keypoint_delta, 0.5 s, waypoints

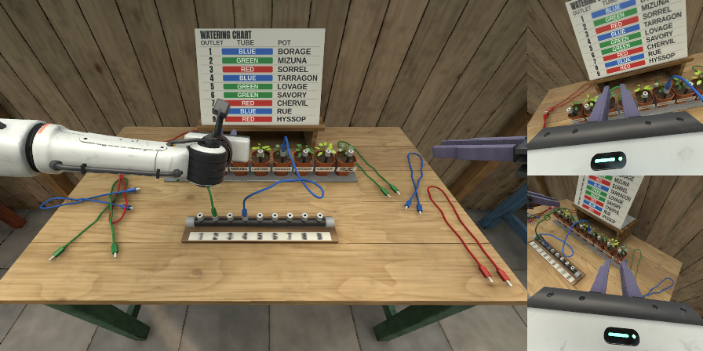R 380 288 363, -45 56 70, 84 0 54, 24. L -99 344 498, -2 41 91, 99 10 -2, 24. Base. Head 0 45. Camera 575, 0 71 70, 100 0 0

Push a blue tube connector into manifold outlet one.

R499500500501500500501500500 L406492497465565459481528480 B500500500
